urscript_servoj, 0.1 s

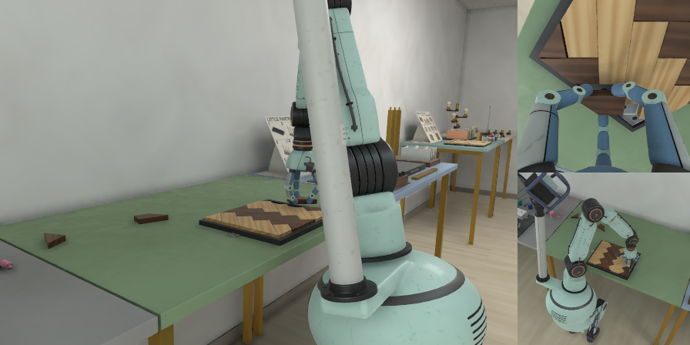R joints 44 6 127 14 37 -70, 251 -253 844, 3 -2 -100, 96 27 2, 44, tips 0 -27 145, 22 9 144, -34 18 147. Torso joints 147. Base. Camera -373 793 1130, 59 -79 -17, -80 -60 2
servoj([0.7688, 0.1116, 2.2232, 0.2402, 0.6389, -1.2249])
rq_move(177)
set_thumb([0.000, -0.027, 0.145])
set_index([0.022, 0.009, 0.144])
set_middle([-0.034, 0.018, 0.147])
set_torso([0.147])
set_base([0.000, 0.000, 0.0000])

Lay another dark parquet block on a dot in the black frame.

servoj([0.7695, 0.1136, 2.2232, 0.2312, 0.6325, -1.2198])
rq_move(203)
set_thumb([0.000, -0.023, 0.144])
set_index([0.015, 0.011, 0.142])
set_middle([-0.020, 0.010, 0.143])
